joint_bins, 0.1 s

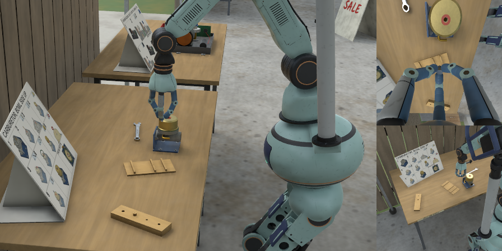R joints -13 19 111 -2 42 -137, 426 97 160, 0 0 -100, -88 48 0, 9, tips 0 -11 146, 11 7 147, -11 6 146. Torso joints 277. Base. Camera 198 1832 852, 7 -92 -38, -99 -10 4

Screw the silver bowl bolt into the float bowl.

138 125 132 130 127 118 0 128 128 128 128 128 128 128 128 128 128 128 128 128
